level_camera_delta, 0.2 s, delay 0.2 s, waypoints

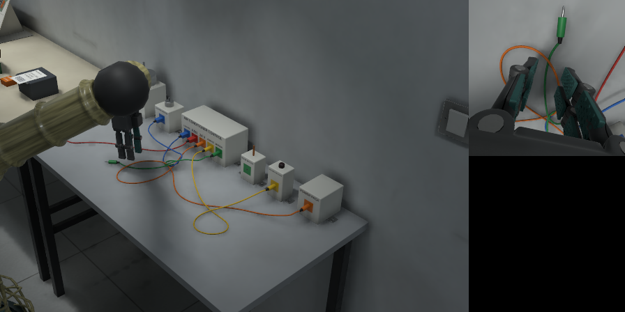R -306 940 1540, 5 100 -2, 34 1 94, 36. Base. Camera 1005, 1 53 85, 100 -2 0

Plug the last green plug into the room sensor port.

R454503520501473502500 B500500500
